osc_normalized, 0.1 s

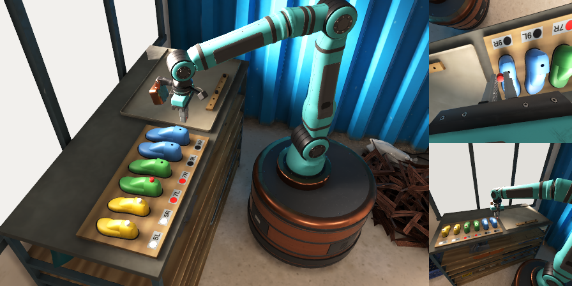R 522 334 126, 0 -1 -100, -6 100 -1, 14. Camera 61 1299 1025, 24 -68 -70, -94 -34 1

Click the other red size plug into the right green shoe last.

[0.004, 0.184, 0.014, 0.000, 0.000, 0.000, 0.99]
